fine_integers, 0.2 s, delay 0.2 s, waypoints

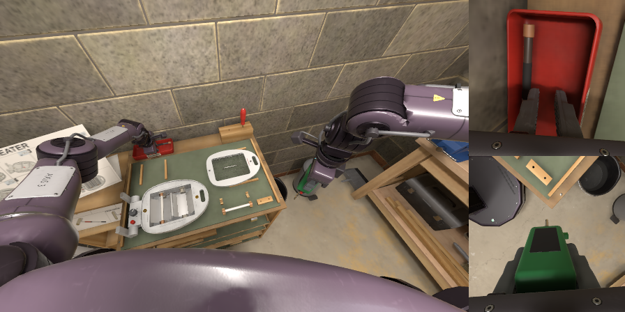R 381 -204 291, 0 0 -100, 92 -40 0, 42. L 656 489 33, 39 15 -91, -85 -32 -42, 17. Base. Head 5 54. Camera 131 6 740, 58 5 -81, 9 -100 0
38102,-20406,29121,26233,17216,43,4216,65637,48929,3339,-22689,15775,-3434,1742,0,0,0,862,9419

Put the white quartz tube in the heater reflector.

38013,-20342,29172,26239,17220,-3,3118,62820,46678,9339,-22652,15802,-3480,1662,0,-2,0,824,9355
